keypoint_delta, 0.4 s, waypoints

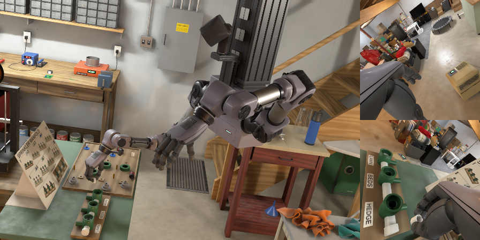R -263 1039 1738, 0 100 0, -68 0 -73, 11, tips 15 34 124, 22 60 125, 5 60 125, -12 42 56, -28 40 51. L 68 514 1023, 0 100 0, 86 0 51, 96, tips 15 12 123, 26 -105 124, 5 -106 125, -16 -106 122, -40 -102 103. Base. Camera 1148, 6 36 93, 99 -16 0

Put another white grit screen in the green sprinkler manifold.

R522499386489500494510500506t500507498i500497499m500496498r500500500l500500500 L500500500500500500500500500 B500500500
